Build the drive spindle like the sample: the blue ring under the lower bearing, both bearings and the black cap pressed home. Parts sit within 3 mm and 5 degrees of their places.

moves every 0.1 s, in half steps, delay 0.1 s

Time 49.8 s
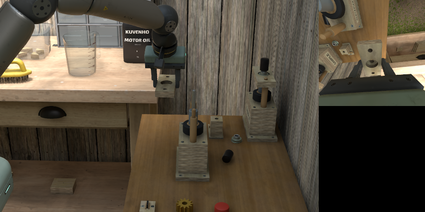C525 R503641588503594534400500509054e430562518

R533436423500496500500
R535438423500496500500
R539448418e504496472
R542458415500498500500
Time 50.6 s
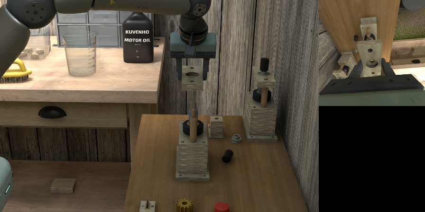C525 R520623554502594534400500505054e433561504

R502520499
hold
hold
hold
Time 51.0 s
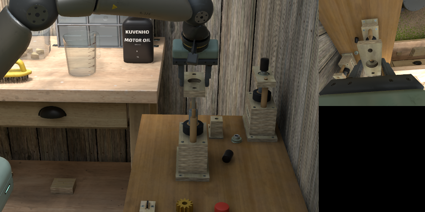C525 R520626553502594534400500505054e434562503

R500500500
hold
R500502500
R500518500
R501536502
R501544502
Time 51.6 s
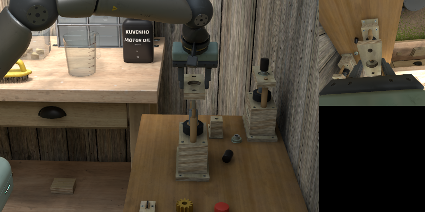C525 R520629553502594534400500505054e435562503

R498544501
R497536499
R499528498
R500528500
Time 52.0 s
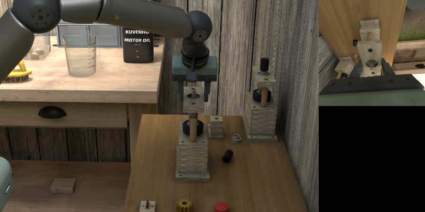C525 R520638554502594534400500505054e436563503

R500528500
R500518500
hold
hold
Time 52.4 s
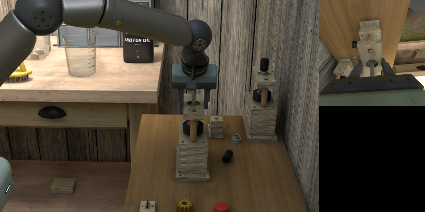C525 R520643553502594534400500505054e437564503

R500502500500502500512
hold
hold
hold
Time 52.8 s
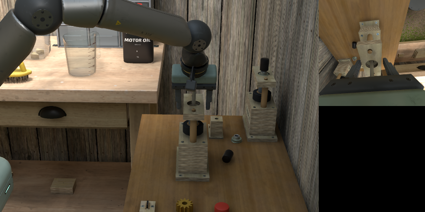C525 R520643553502594534400500506066e437564503

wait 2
R502474504
R506450510502502499500
R519446531502512499500
R536458550502524499500
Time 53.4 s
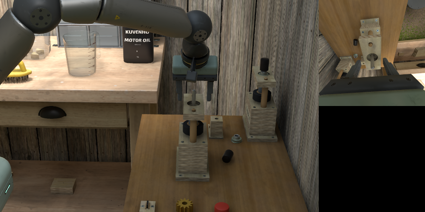C525 R521636555503594535400501508066e436563503

R540480555504532498500
R538496545504536500500
R538508538504536500500
R534514535504536498496
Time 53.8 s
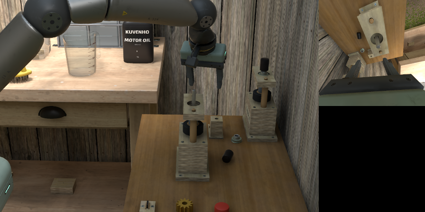C525 R530632566512593535405500532066e439568510

R531518533505536496500
R532522530505536496496
R534526529504536498500
R531528528503534497496
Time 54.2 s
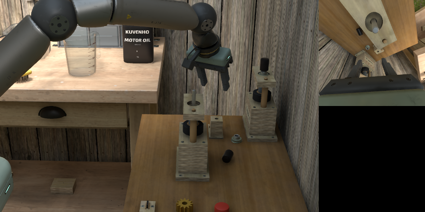C525 R537637573523592533418500557058e441572517

R531530526503534497500
R530530524503536497496
R529534523503536497500
R526534521503536497496
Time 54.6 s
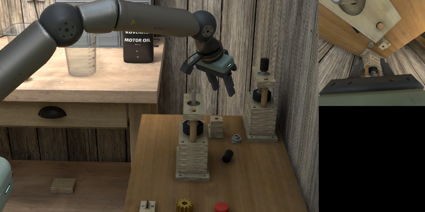C525 R544644579533590527436500577050e443578525

R525536518503536497500
R525538518502536495496
R524540516500536496500
R524540516500536496500
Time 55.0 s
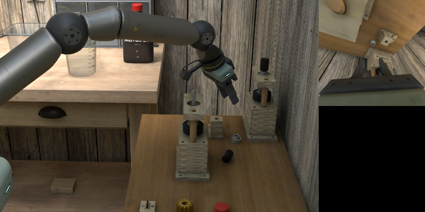C525 R550652583542589518460500592042e444585533

R523540514503536497500
R521542513502536495500
R518546512500536496500
R515552511500534496500
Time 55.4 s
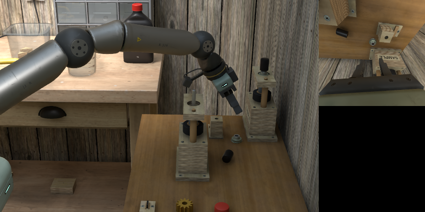C525 R555661586548587506487500599042e445597542

R516566506500530496500
R511574506501524497500
R506564504499514498500
R503542501
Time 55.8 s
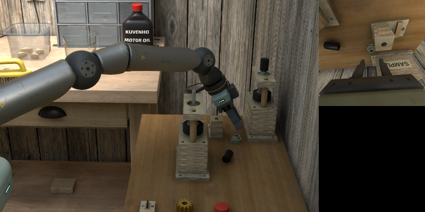C525 R557676588550586496508500600042e448613547

R502520499
hold
hold
hold
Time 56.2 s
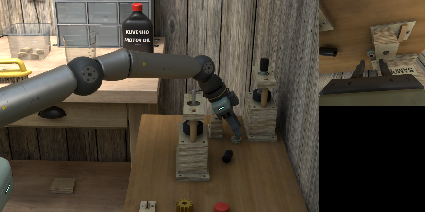C525 R558680588551586495509500600042e449618548

R498510501500500500489
R498520501
R500522500
R500516500
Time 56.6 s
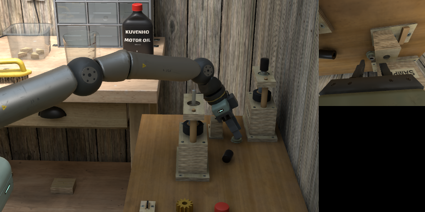C525 R558683588551586495509500600042e449618548

hold
R500502500
hold
R500502500500500500477
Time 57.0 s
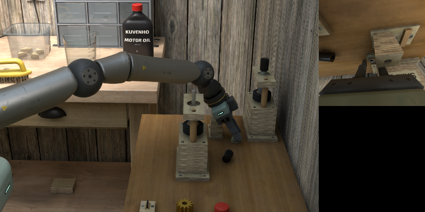C525 R558684588551586495509500600031e449619548

hold
hold
R500500500
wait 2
R499474498
R497446497
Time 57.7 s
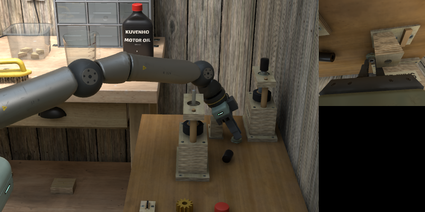C525 R558684588551586495509500600018e449619548

R490418491
R480408483
R471402473
R465406469500498500500
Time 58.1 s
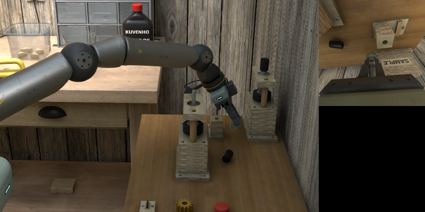C525 R556671586551586496509500600018e445605548

R461410464501492502500e452398483
R458410461500484500500
R454412458498482501500
R454416457498484501500
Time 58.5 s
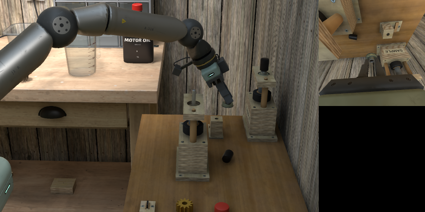C525 R547648578551586499502500600018e434582544

R450420454500488500500
R449424450500492500500
R444430445
R443440442499498503500
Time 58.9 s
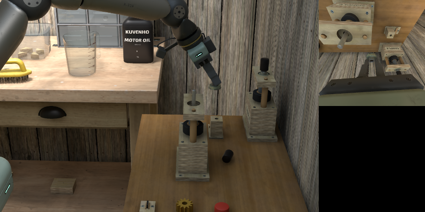C525 R536629567552586504492500600018e422563533

R442460440
R448486444
R468510466
R487522486
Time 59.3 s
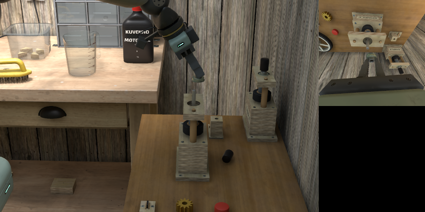C525 R523621555551586505491500600018e410551523

R497520499
hold
R500502500
hold
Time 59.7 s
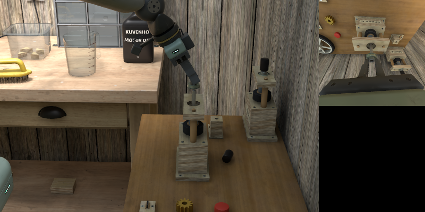C525 R521624553551586504491500600018e409551522

hold
hold
R503508501
R504516500
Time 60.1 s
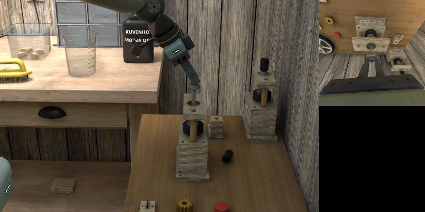C525 R521624553551586504491500600018e409551522

R503520501
R500522500
R500530500
R499538498
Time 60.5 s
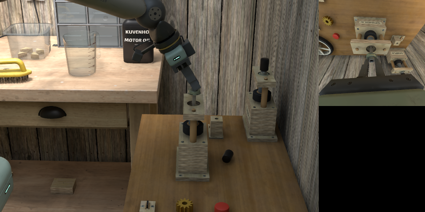C525 R522629553551586504491500600018e410551523

R499536498
R500526500
R500520500
R500516500
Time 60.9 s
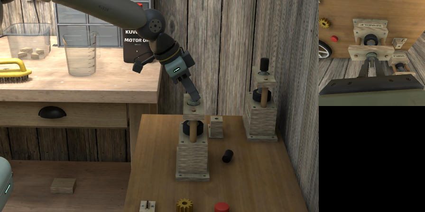C525 R522636553550586504491500600018e412553524

R502512499
hold
hold
R502500499499500498510
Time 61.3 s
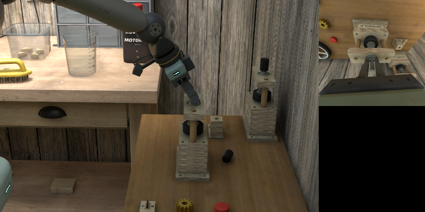C525 R522638553550586504491500600018e412553525

R502500499499500498507
hold
hold
R498496501
